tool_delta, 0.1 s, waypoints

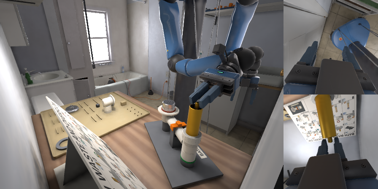R 159 165 343, -76 42 -50, 55 0 -84, 21. L 507 298 619, -3 99 -12, -77 5 64, 70. Base. Camera 1268, 0 39 92, 100 1 0

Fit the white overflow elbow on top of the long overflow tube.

R494499499499500501500 L500500500 B500500500
